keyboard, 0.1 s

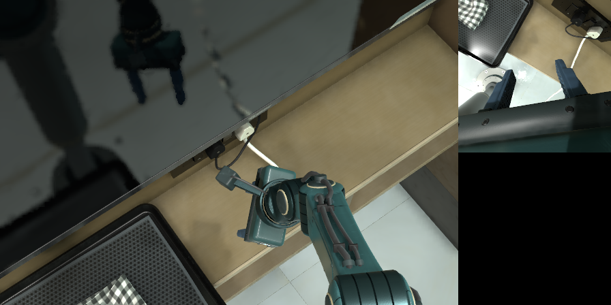R 14 1131 434, -30 91 27, 20 -21 96, 60. Camera 2117, -1 90 43, 100 2 0

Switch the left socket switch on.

> a5 f10 w9 i1 e3 j3 x40
